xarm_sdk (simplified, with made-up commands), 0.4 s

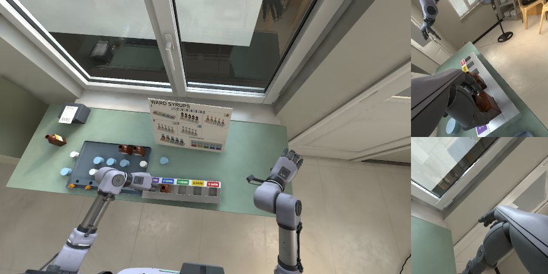R 390 -304 244, 37 -38 -85, 75 -42 52, 96, tips 15 -12 123, 26 105 124, 5 106 125, -16 106 122, -40 102 103. L 238 297 86, 0 2 -100, -1 100 2, 38, tips 16 -20 124, 23 -73 125, 5 -73 125, -12 -43 55, -28 -40 51. Base. Camera 216 6 916, 36 4 -93, 10 -99 0
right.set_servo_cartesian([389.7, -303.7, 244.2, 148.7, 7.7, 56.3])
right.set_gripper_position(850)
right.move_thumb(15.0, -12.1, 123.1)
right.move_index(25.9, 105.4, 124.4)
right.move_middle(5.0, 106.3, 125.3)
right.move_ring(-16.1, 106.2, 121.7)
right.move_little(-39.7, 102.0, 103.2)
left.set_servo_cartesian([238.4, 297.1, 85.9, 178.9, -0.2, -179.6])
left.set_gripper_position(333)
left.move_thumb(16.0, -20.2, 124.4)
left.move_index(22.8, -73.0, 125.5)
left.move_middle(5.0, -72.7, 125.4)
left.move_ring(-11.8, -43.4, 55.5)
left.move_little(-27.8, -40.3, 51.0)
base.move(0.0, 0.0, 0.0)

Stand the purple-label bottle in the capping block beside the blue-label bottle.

right.set_servo_cartesian([389.8, -303.9, 244.4, 148.7, 7.7, 56.3])
left.set_servo_cartesian([238.4, 297.1, 86.9, 178.8, -0.2, -179.6])
left.set_gripper_position(363)
left.move_thumb(16.0, -17.7, 124.4)
left.move_index(22.9, -75.0, 125.4)
left.move_middle(5.0, -74.7, 125.3)
left.move_ring(-11.7, -43.4, 55.4)
left.move_little(-27.6, -40.4, 51.0)
base.move(0.0, 0.2, 0.0)
